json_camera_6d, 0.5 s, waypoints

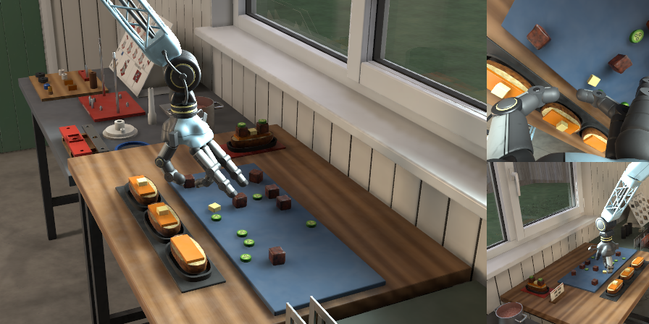R -127 53 1647, 4 92 39, 91 13 -39, 28, tips 0 -26 158, 30 125 157, 0 25 160, -30 124 157. Base. Camera 800, 0 -91 -42
{"arm": {"position": [-0.127, 0.053, 1.647], "rotation": [0.413, -0.373, 0.831, 0.910, 0.131, -0.393], "gripper": 0.028, "thumb": [0.000, -0.026, 0.158], "index": [0.030, 0.125, 0.157], "middle": [0.000, 0.025, 0.160], "ring": [-0.030, 0.124, 0.157]}, "base": [0.000, 0.000, 0.000]}

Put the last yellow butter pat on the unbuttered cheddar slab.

{"arm": {"position": [-0.068, 0.078, 1.633], "rotation": [0.738, -0.274, 0.617, 0.674, 0.246, -0.697], "gripper": 0.027, "thumb": [0.000, -0.026, 0.158], "index": [0.030, 0.124, 0.157], "middle": [0.000, 0.025, 0.160], "ring": [-0.030, 0.124, 0.157]}, "base": [0.000, 0.000, 0.000]}
